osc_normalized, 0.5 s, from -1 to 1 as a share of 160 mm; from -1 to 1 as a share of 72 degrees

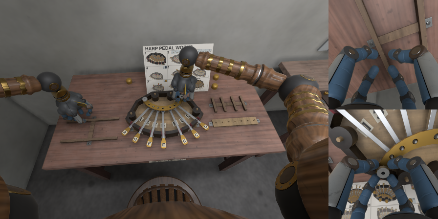R 622 -146 113, 0 0 -100, 80 61 0, 33, tips 0 -27 179, 27 0 179, 0 26 179, -26 0 179. L 553 422 77, 0 -1 -100, -91 -41 0, 38, tips 0 29 179, 29 0 179, -1 -29 178, -28 0 179. Base. Head -4 58. Camera 105 -4 818, 52 -4 -85, -8 -100 0

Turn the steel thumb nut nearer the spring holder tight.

[0.002, -0.002, 0.003, -0.006, 0.001, 0.740, 0.66, 0.000, 0.000, 0.000, 0.000, 0.000, 0.000, 0.000, 0.000, 0.000, 0.000, 0.000, 0.000, 0.000, 0.000, 0.000, 0.000, 0.000, 0.000, 0.61, 0.000, 0.000, 0.000, 0.000, 0.000, 0.000, 0.000, 0.000, 0.000, 0.000, 0.000, 0.000, 0.000, 0.000, 0.000, 0.000, 0.000]
